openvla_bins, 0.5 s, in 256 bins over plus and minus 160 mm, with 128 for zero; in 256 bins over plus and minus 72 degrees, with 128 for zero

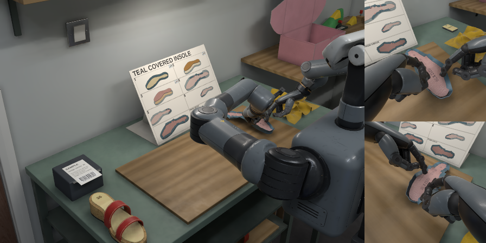R 399 1 1680, -13 99 2, -89 -12 43, 0, tips 35 77 94, 29 109 121, 6 40 64, -13 38 59. L 309 9 1636, 43 67 60, 55 33 -76, 0, tips 35 -78 94, 29 -106 122, 6 -40 65, -13 -38 59. Base. Camera 887, 1 -87 -50

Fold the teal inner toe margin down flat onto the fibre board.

92 118 143 128 128 128 0 128 128 128 128 128 127 128 128 128 128 128 128 144 165 94 128 128 128 0 128 128 128 128 124 127 128 128 128 128 128 128 128 128 128
